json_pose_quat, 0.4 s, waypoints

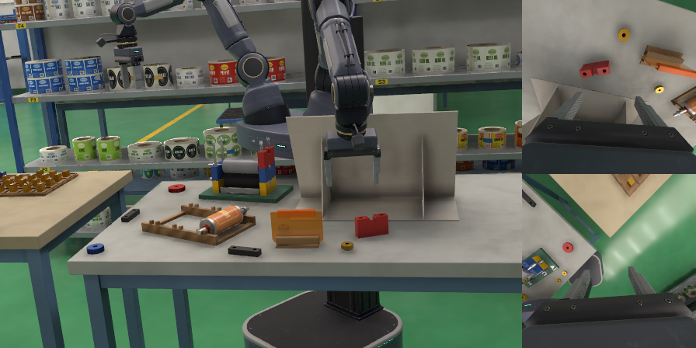R 428 -373 322, 0 0 -100, 0 -100 0, 70. L 369 536 139, -18 -20 -96, 74 -68 0, 96. Base. Camera 1451 1573 565, -60 -76 -26, -77 63 -8
{"right": {"position": [0.428, -0.373, 0.322], "rotation": [0.000, 1.000, 0.000, 0.001], "gripper": 0.070}, "left": {"position": [0.369, 0.536, 0.139], "rotation": [0.055, 0.907, 0.399, -0.126], "gripper": 0.096}, "base": [0.000, 0.000, 0.000]}

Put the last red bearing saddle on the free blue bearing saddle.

{"right": {"position": [0.427, -0.373, 0.322]}, "left": {"position": [0.352, 0.581, 0.076], "rotation": [0.090, 0.844, 0.506, -0.150]}}
